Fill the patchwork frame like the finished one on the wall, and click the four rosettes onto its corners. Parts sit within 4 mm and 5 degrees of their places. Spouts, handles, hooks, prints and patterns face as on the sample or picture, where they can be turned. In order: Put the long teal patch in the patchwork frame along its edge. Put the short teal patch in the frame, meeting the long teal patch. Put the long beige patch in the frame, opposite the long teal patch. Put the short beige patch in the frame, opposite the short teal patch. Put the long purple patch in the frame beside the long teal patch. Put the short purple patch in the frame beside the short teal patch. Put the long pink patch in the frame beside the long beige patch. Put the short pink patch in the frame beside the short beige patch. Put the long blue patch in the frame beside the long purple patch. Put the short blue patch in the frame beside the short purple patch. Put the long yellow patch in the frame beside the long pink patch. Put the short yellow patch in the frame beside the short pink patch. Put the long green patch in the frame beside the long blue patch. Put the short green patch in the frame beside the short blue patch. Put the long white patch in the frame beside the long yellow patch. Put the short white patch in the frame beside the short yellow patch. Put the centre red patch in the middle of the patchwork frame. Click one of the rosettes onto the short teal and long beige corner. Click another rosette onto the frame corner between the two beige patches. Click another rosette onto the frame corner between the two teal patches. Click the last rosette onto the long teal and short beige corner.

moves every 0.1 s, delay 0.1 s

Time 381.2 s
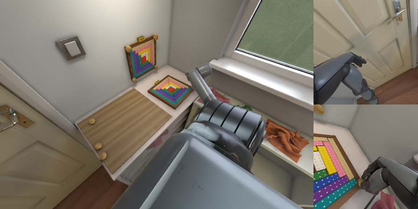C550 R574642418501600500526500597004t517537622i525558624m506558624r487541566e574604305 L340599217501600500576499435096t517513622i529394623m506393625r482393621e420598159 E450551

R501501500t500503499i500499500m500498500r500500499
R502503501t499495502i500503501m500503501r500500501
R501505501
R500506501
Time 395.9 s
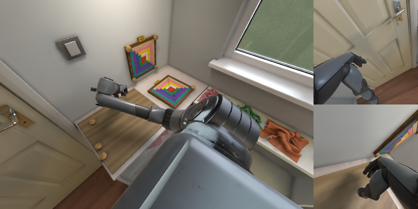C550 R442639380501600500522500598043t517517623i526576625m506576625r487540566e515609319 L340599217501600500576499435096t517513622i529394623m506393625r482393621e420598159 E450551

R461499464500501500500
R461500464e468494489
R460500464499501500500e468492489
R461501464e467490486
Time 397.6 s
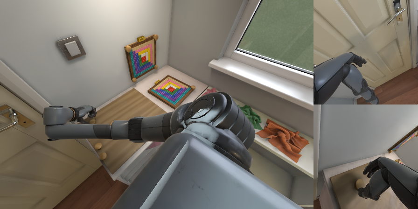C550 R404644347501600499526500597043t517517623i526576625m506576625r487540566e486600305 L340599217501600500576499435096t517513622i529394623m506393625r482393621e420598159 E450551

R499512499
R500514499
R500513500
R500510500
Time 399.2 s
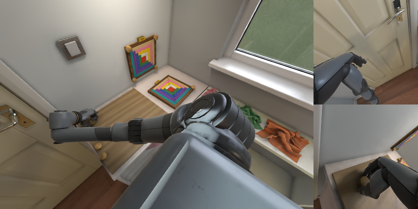C550 R404651347501600499526501597028t517524623i525568624m506569624r487540565e486601304 L340599217501600500576499435096t517513622i529394623m506393625r482393621e420598159 E450551

Rm500491497r500500497
R500499500t501514497
R500491500t501515496r500500497
R501481501t501516496
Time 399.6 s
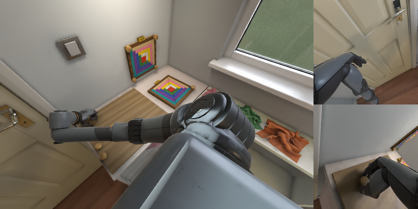C550 R404651347501600499526501597028t517524623i525567624m506569624r487540561e486601304 L340599217501600500576499435096t517513622i529394623m506393625r482393621e420598159 E450551

R508472507m500491497r500501497
R517469515i499492498
R527475525500499500500t502518496i499491498m500490497r500501498e522508519
R535485532t502520495i499490498m500489497r500501498
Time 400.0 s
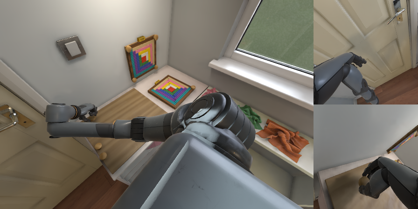C550 R409639352500600500525500597028t517524623i525567624m506569624r487541558e492603310 L340599217501600500576499435096t517513622i529394623m506393625r482393621e420598160 E450551

R539493535500499499500r500501499
R539497536500499500500i499490497m500489496r500501499
R539500536500498500500
R539500535
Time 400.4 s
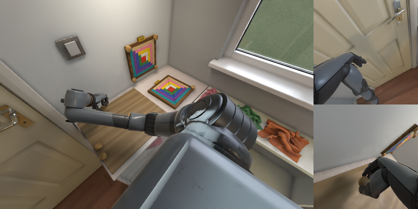C550 R424636365500600500524500597027t517524623i525567625m506569625r487542557e502606314 L340599217501600500576499435096t517513622i529394623m506393625r482393621e420598159 E450551

R539500536e531502515
R539501536500499499500
R539501536
R539500536500499500500
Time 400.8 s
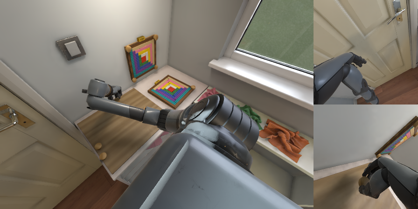C550 R443636382501600500521500598027t517524623i525567624m506568625r486543556e519608321 L340599217501600500576499435096t517513622i529394623m506393625r482393621e420598159 E450551

R539500536
R539501536500499500500
R539501536e527494510
R539500536500499500500
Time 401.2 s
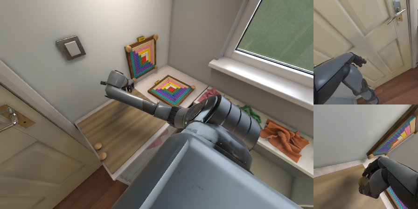C550 R461636397501600500520500598027t517524623i525567624m506568625r486543556e531607325 L340599217501600500576499435096t517513622i529394623m506393625r482393621e420598159 E450551

R539499536
R540500535500499500500
R540500536
R540501536501499500500
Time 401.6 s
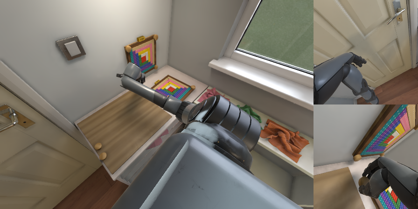C550 R479636413501600499518500598027t517524623i525567624m506568625r486543556e540603328 L340599217501600500576499435096t517513622i529394623m506393625r482393621e420598159 E450551

R539500536501498500500
R539500536e515487510
R539500536e512486511
R540500536500499500500e509486511
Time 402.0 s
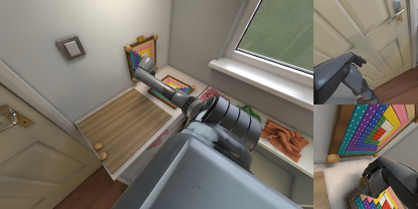C550 R496636428501600500516500599027t517524623i525567624m506568625r486543556e546598332 L340599217501600500576499435096t517513622i529394623m506393625r482393621e420598159 E450551

R539500536
R539500536501499500500
R539500536501499500500
R539502535
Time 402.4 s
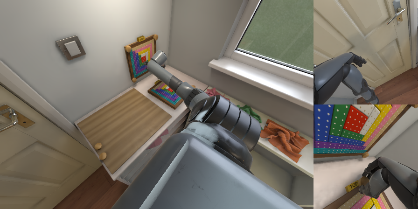C550 R513636443501600500515500599027t517524623i525567624m506568625r486543556e546591338 L340599217501600500576499435096t517513622i529394623m506393625r482393621e420598159 E450551

R536504533501499500500
R532507529
R520511519
R509513509
